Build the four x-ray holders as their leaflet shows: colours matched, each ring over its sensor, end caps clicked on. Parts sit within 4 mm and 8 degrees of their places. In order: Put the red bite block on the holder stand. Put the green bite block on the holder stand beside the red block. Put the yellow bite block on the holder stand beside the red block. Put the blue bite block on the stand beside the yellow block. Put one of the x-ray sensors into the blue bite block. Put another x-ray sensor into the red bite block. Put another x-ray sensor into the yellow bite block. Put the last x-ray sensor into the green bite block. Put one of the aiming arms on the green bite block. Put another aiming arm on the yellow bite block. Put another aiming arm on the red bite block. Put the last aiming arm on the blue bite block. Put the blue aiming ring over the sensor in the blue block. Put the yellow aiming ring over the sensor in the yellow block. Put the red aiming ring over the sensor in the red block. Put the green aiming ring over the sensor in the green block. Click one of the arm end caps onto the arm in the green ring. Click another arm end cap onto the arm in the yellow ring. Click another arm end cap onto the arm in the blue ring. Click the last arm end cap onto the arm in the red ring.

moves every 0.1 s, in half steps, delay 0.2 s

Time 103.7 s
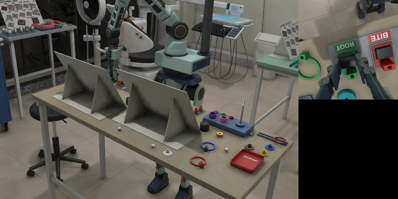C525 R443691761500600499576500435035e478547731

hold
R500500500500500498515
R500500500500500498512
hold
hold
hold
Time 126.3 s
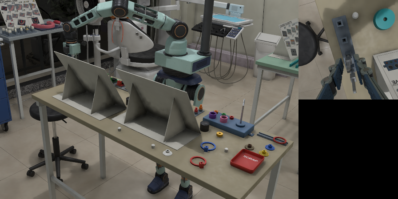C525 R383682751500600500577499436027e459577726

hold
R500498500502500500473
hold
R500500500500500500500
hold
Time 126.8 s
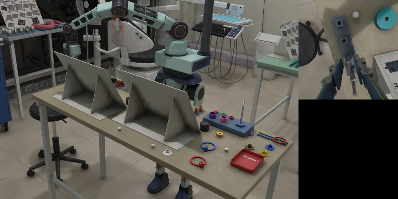C525 R383683751500600500577500436027e458577726

hold
hold
hold
hold
R500486500
R500470500
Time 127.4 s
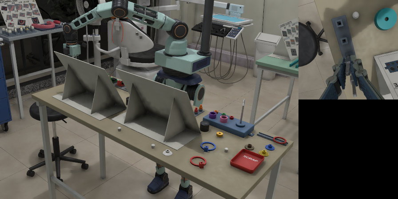C525 R383683751500600500577500436012e458577726

R500452500
R502440498e515472494
R516434498e524462489
R535440494
R564464492
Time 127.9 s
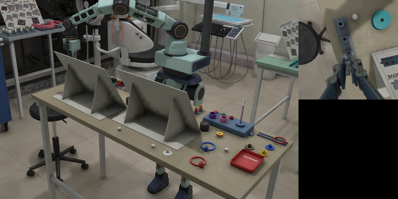C525 R383674751500600500577500436012e461572725

R590490489
R605506485
R607508486e560442473
R606510488500502498500e559448479
R606510488e558450487
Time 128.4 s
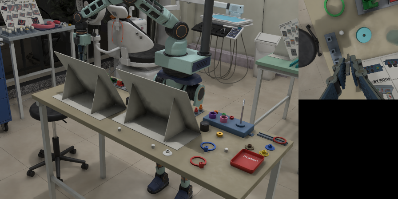C525 R401666748499600500577501436012e474555720

R607510486e557454493
R605510485e557456497
R603510487e556460501
R603510487e556462505
R588508489e548470506
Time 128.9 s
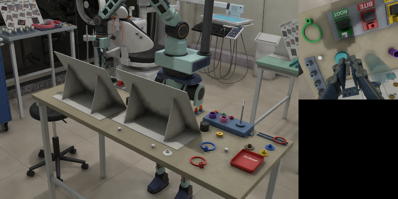C525 R431669745499600500576501435012e491541717

R572506491
R551506493
R531504496
R512502498
hold
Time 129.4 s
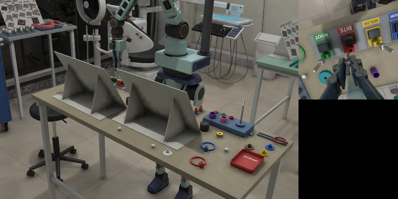C525 R453671742499600500576501435012e503533719

hold
R500506502500502500500
R500512502
R500516502
R500518500
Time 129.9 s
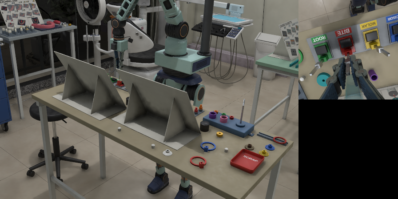C525 R454672742500600500576500435012e503533719

R500522500
R500526500
R498526500
R498522498
R498510498
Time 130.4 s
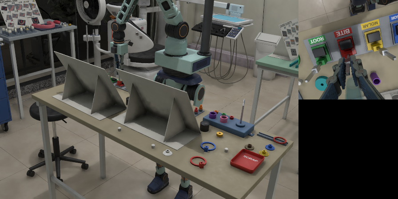C525 R454678742500600500576500435012e499535719

hold
hold
R500500500500500500514
R500500500500500500512
hold
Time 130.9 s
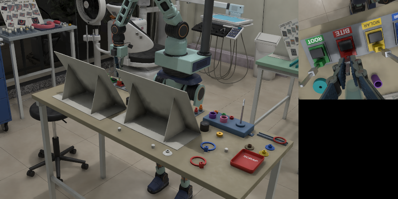C525 R454681742500600500576500435012e496537719

R500500500
hold
hold
hold
R500488500
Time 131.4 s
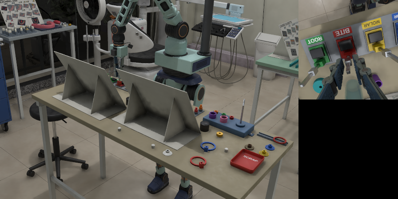C525 R454681741500600500576500435024e496537719

R500470500
R500444500
R498426500e560468506
R488420500e556474507
R472426500500500498503
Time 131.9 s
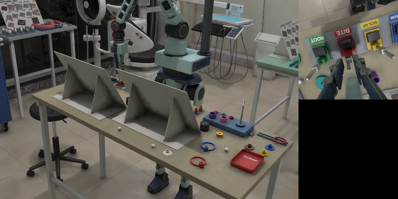C525 R454674742500600500576500435024e502533719

R441456500
R415486501
R397504501
R397510503
R401510503
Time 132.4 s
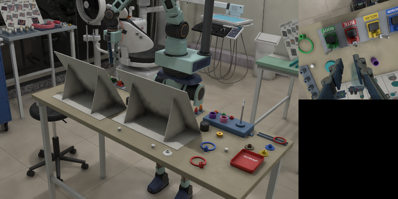C525 R443659742500600500576500435027e505532719

R399510501e431552489
R397510501e433558491
R397512501499498504500
R397510501
R397510501
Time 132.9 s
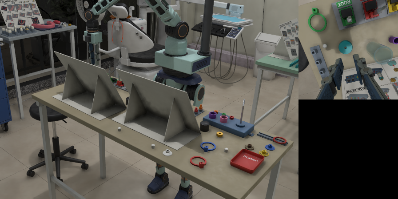C525 R415662742501600500576499435027e484547715

R397512501500500502500
R401512501
R417508501
R433506501
R454504500
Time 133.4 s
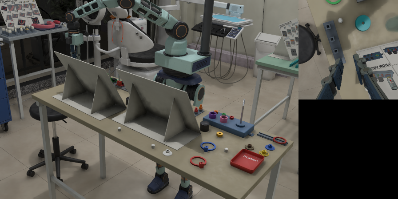C525 R387665742501600500576499435027e466566720

R470504500500498502500
hold
R496500501
hold
hold
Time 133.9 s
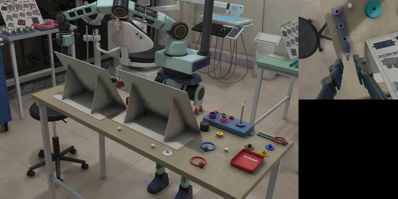C525 R376666742501600500577499436027e459576725

R498510500
R496524499500502502500
R496544499e493522493
R500558500e491528493
R500560500e491528495
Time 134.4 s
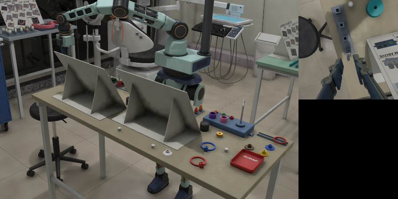C525 R375668742500600500576500436027e459577725

R500550502500500500500
R500536500
R500522500
R500510500
hold
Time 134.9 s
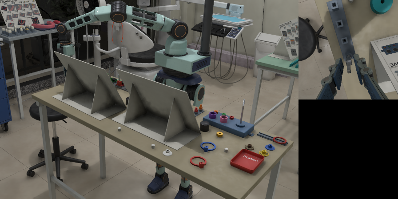C525 R375682742500600500576500435027e456584725

hold
R500500500500500500473
hold
hold
hold
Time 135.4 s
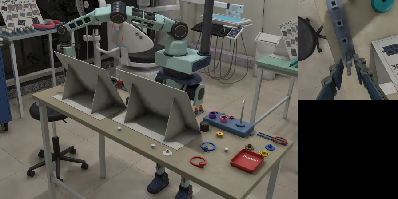C525 R375683742500600500576500435023e456584725

hold
R500500500
hold
hold
R500488500
R500474500
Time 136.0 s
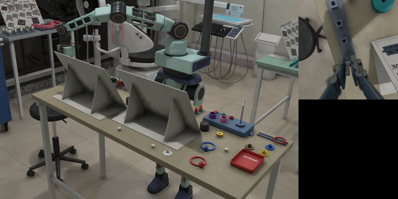C525 R375683742500600500576500435012e456584725

R500456500
R500444500
R508438503
R521440507
R548460518e530444484
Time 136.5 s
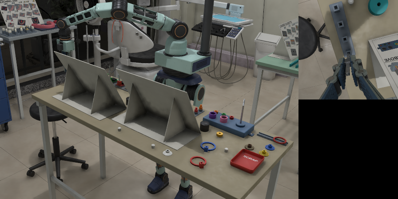C525 R376673742500600500576500435012e458579725

R571482527e539438479
R585498531e542436483
R592506534e542442489
R590510536
R586510533
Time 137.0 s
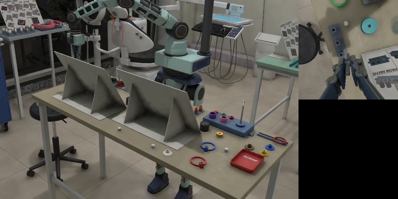C525 R392666749499600500576501435012e467563721

R575508528
R560506522
R540504515
R525504509
R512502504
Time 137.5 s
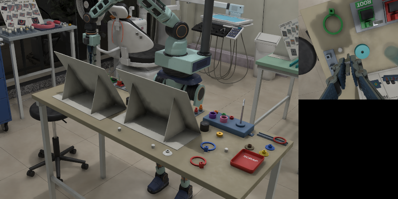C525 R413669757499600500576501435012e477551722

hold
hold
hold
hold
B500502500
B500506500
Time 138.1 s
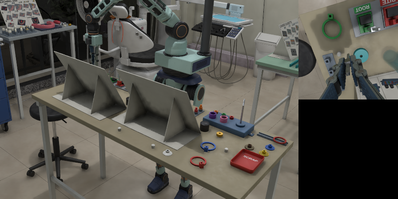C525 R415669757500600500576500435012e478549722

B500510500
B500514500
B500518500
B499522500
B499525500
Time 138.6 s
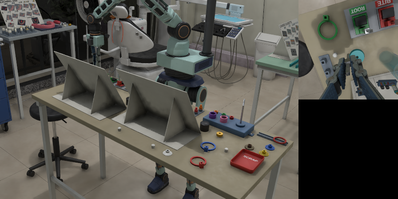C525 R418669754500600500576500435012e481549720

B500528500
B500530500
B500532500
B499535500
B499536500
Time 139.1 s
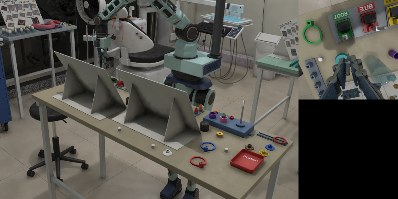C525 R430669745500600500576500435012e492549711

B499537500
B500538500
B500538500
B500538500
B499537500
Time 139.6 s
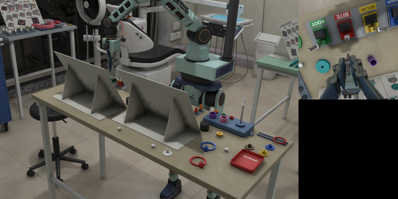C525 R446669732500600500576500435012e508549698

B499535500
B499533499
B500532499
B500529500
B500527500
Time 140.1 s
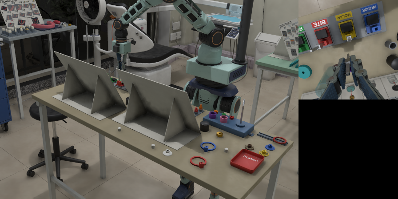C525 R461669720500600500576500435012e523549686

B499523500
B500519500
B500516500
B500513500
B500508500
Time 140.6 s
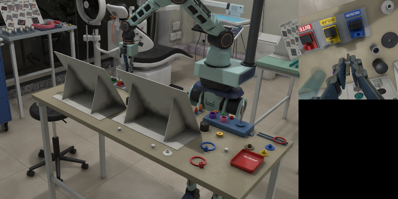C525 R471669712500600500576500435012e534549677

B500504500
hold
hold
hold
hold
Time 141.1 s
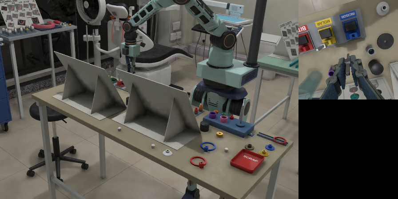C525 R473669710500600500576500435012e537549675

R516502504
R531504510
R550506517
R560508520
R549506514
R533502510
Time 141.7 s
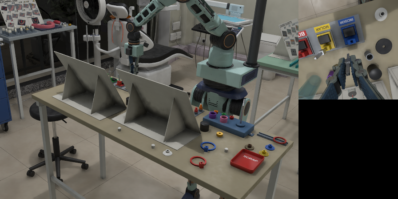C525 R480670712500600500576500435012e539546676

R516502504
hold
R500500500
hold
hold
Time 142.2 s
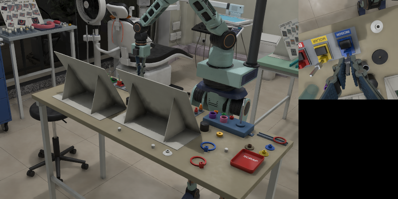C525 R487671714500600500576500435012e542543678

hold
R496502499
R492506501498500500500
R494512501
R498514502
R500514500
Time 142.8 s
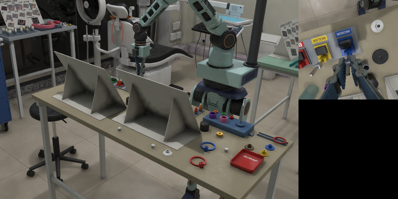C525 R486671714500600500576500435012e541544678

R500516500
R500522500
R500526500
R498526500
R498522498e487516492
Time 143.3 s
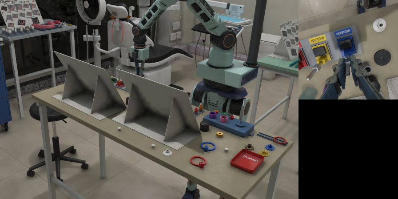C525 R486676714500600500576500435012e539546678

R498512498e493510491
hold
hold
R500500500500500500514
R500500500500500500512
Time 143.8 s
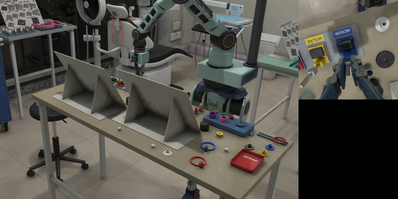C525 R486681714500600500576500435012e536549678

hold
hold
hold
hold
R500484500
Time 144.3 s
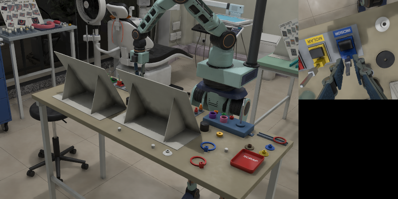C525 R486681714500600499576500435024e536549678

R500464500
R500436500
R500414498
R511412479
R524424457500498498506
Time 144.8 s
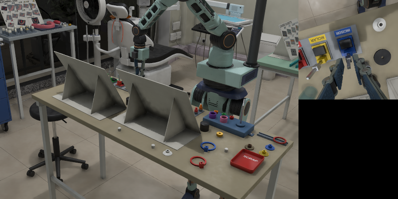C525 R486673714500600500576500435024e540545678

R537450432500496498500e570464475
R546472411500494500500e570470471
R551486404500494500500
R551488404500494498500
R551488406500494498500
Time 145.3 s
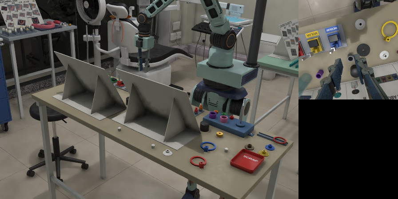C525 R493656700499600500578500437030e559533673

R551488404500494498500
R553488402498494498500
R551488406498494498500
R551488404500494498500e547490496
R551488404500494500500e543494493
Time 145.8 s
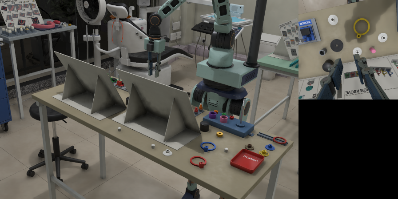C525 R508652674500600500581500442030e576527672

R551488404498494500500e537494497
R551486406498494498500e531498496
R549488405498494498500e527500491
R551488404498494500500e526502487
R551488404498494500500
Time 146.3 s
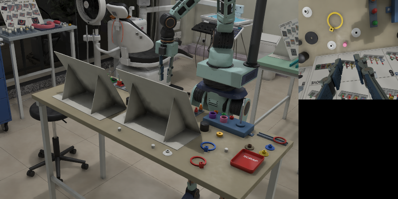C525 R522649647500600501585500447030e588526670

R551488406498494500500
R549486405498494498500
R551486406500494498500
R551488404500494500500
R551488402498494500500e527520461
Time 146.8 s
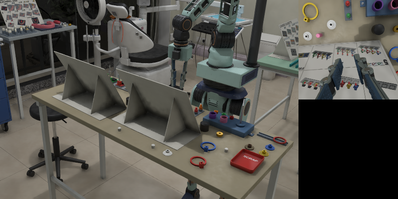C525 R536645621500600500587500451030e595527665

R551492406498494500500
R551500404498494500500
R548516407498496500500
R546534411498496500500
R543556419498494500500
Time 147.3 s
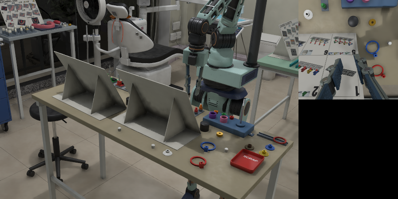C525 R550643594500600501590500456030e601533654

R535574430
R530586439498496500500e510558437
R525592451e509558443
R519598462498498500500e502556450
R512600471498498500500e496556453
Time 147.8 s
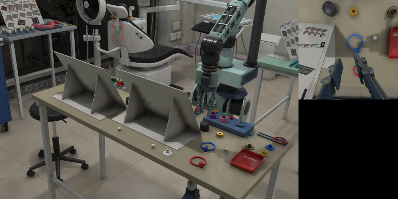C525 R562659573500600501592500460030e605547636

R507592481e495550461
R503578490e493540473
R498554498e494526483
R498530500
R500514500
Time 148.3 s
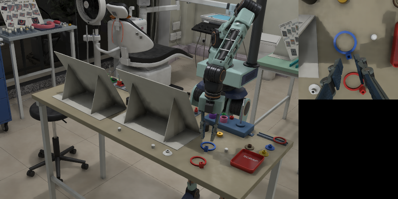C525 R566684566500600501592500461030e604562624

R500504500
hold
hold
R498508500
R498516500500498500500
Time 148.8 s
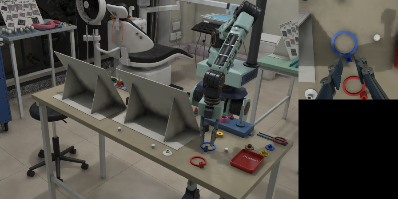C525 R566688566500600500592500461030e604564623

R498524500
R500528500
R500524500
R500516500
R500508500
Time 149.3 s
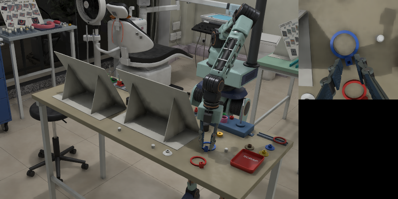C525 R565694566500600500592500462030e603566621

hold
hold
R500500500500500500477
hold
hold
hold
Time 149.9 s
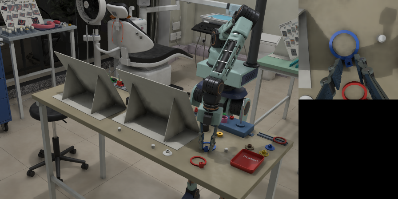C525 R565695566500600500592500462027e602568621

hold
hold
hold
hold
R500484500
R500466500
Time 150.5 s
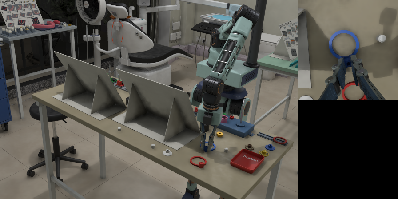C525 R565695566500600500592500462014e602568621

R500440500
R500418500
R500402500500500500500e516452534
R500398500
R500394502
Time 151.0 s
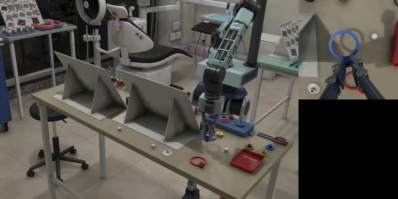C525 R565680566500600499593500462014e604560625

R495398509
R484406528502502500500
R473420549502504500500
R460448572500504500500e492454549
R453478585500504498500e488460547
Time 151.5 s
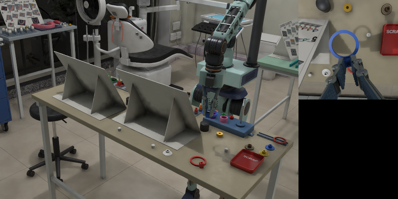C525 R563653570500600499592500461014e605547637

R450498590502506498500
R447504594502506500500
R449506594502506500500
R450504592502506500500
R448506592502506500500
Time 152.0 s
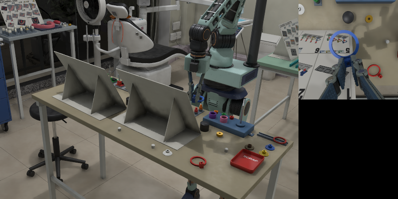C525 R550649594500600499590499457014e601535650

R450506590502506500500e482484530
R450506592502506500500e482486528
R450506592502506500500e478486529
R449506594500506500500e476488527
R450506592500506500500
